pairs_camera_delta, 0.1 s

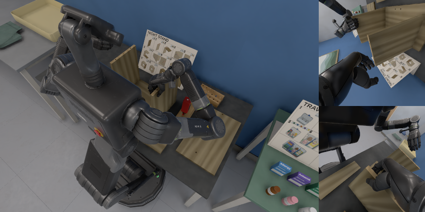R -17 -63 956, -6 64 77, -96 -23 12, 9, tips 19 36 123, 21 62 126, 6 57 125, -12 51 120, -28 55 109. L -309 -376 1089, 56 -32 77, -73 -63 27, 34, tips 15 -22 125, 21 -71 126, 4 -71 126, -13 -72 122, -27 -73 110. Base. Camera 1050, 0 -56 -83

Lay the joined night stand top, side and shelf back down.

R: position x=+4 y=+3 z=-2 rotation rx=-0.1 ry=-0.2 rz=-1.6 grip=-9 thumb thumb_x=-1 thumb_y=+46 thumb_z=-30 index index_x=-2 index_y=-35 index_z=-18 middle middle_x=-1 middle_y=-15 middle_z=-8 ring ring_x=+0 ring_y=-3 ring_z=-1 little little_x=+0 little_y=+0 little_z=+0 | L: position x=+0 y=+0 z=+0 thumb thumb_x=+0 thumb_y=+0 thumb_z=+0 index index_x=+0 index_y=+0 index_z=+0 middle middle_x=+0 middle_y=+0 middle_z=+0 ring ring_x=+0 ring_y=+0 ring_z=+0 little little_x=+0 little_y=+0 little_z=+0 | base forward=+0 left=+0 turn_left=+0.0
